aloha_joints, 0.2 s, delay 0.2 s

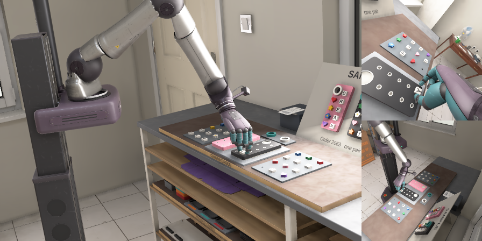R joints 26 60 29 102 83 -54 -39, 537 -123 60, 0 0 -100, 34 -94 0, 13, tips 16 27 124, 15 66 126, 6 44 73, -10 40 64, -21 39 59. Torso joints 832. Base. Camera 145 -1604 639, 12 95 -29, 98 -16 -10
[0.456, 1.043, 0.507, 1.784, 1.451, -0.948, -0.683, 0.14, 0.016, 0.027, 0.124, 0.015, 0.066, 0.126, 0.006, 0.044, 0.073, -0.010, 0.040, 0.064, -0.021, 0.039, 0.059, 0.832, 0.000, 0.000, 0.000]

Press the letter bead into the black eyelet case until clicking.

[0.444, 0.995, 0.533, 1.819, 1.493, -0.971, -0.687, 0.13, 0.015, 0.027, 0.124, 0.015, 0.066, 0.126, 0.006, 0.044, 0.074, -0.010, 0.040, 0.066, -0.021, 0.039, 0.060, 0.832, 0.000, 0.000, 0.000]
